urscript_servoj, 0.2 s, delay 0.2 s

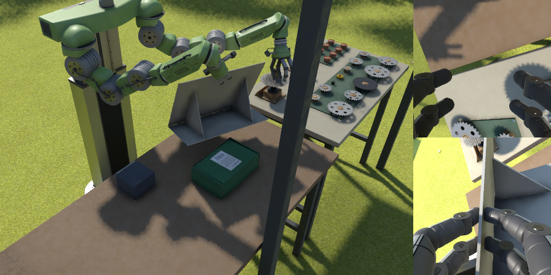R joints -19 54 59 12 111 -150 132, 552 145 1170, -20 66 -72, 84 -26 -47, 0, tips 18 -5 146, 18 7 146, -18 7 146, -18 -5 146. L joints 36 59 36 22 74 -136 0, 649 497 1040, 34 -22 -91, -84 36 -40, 65, tips 19 41 147, 18 -40 146, -18 -40 146, -18 40 147. Torso joints 618. Base. Camera 1400 -1017 2002, -48 61 -63, 78 63 1
servoj([-0.3235, 0.9510, 1.0267, 0.2147, 1.9395, -2.6231, 2.3083]) # right
rq_move(255) # right
set_thumb([0.018, -0.005, 0.146]) # right
set_index([0.018, 0.007, 0.146]) # right
set_middle([-0.018, 0.007, 0.146]) # right
set_ring([-0.018, -0.005, 0.146]) # right
servoj([0.6352, 1.0215, 0.6367, 0.3838, 1.2993, -2.3712, -0.0075]) # left
rq_move(123) # left
set_thumb([0.019, 0.041, 0.147]) # left
set_index([0.018, -0.040, 0.146]) # left
set_middle([-0.018, -0.040, 0.146]) # left
set_ring([-0.018, 0.040, 0.147]) # left
set_torso([0.618])
set_base([0.000, 0.000, 0.0000])

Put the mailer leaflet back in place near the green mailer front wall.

servoj([-0.3823, 0.7652, 1.2039, 0.1434, 2.1141, -2.7856, 2.2878]) # right
set_thumb([0.018, 0.018, 0.131]) # right
set_index([0.018, -0.026, 0.124]) # right
set_middle([-0.018, -0.025, 0.126]) # right
set_ring([-0.018, 0.028, 0.124]) # right
servoj([0.6344, 1.0257, 0.6311, 0.3841, 1.2968, -2.3681, -0.0098]) # left
rq_move(121) # left
set_index([0.018, -0.041, 0.147]) # left
set_middle([-0.018, -0.041, 0.146]) # left
set_ring([-0.018, 0.041, 0.147]) # left
set_base([0.000, 0.000, 0.0001])
